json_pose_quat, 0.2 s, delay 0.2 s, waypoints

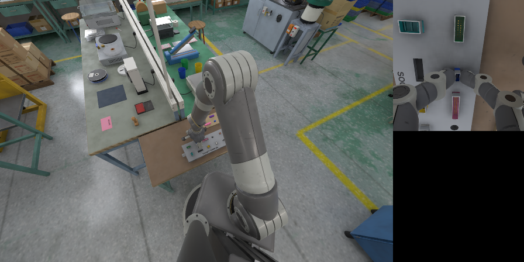R 373 312 43, 0 0 -100, 70 71 0, 4, tips 0 -16 175, 30 94 176, 0 11 178, -30 94 176. Base. Head 20 60. Camera 3 179 884, 47 17 -87, 34 -94 0
{"arm": {"position": [0.373, 0.312, 0.043], "rotation": [0.000, 0.380, 0.925, 0.000], "gripper": 0.004, "thumb": [0.000, -0.016, 0.175], "index": [0.030, 0.094, 0.176], "middle": [0.000, 0.011, 0.178], "ring": [-0.030, 0.094, 0.176]}, "base": [0.000, 0.000, 0.000], "head": [0.350, 1.048]}

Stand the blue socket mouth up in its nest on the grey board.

{"arm": {"gripper": 0.018, "thumb": [0.000, -0.025, 0.175], "index": [0.030, 0.101, 0.173], "middle": [0.000, 0.021, 0.178], "ring": [-0.030, 0.101, 0.173]}}
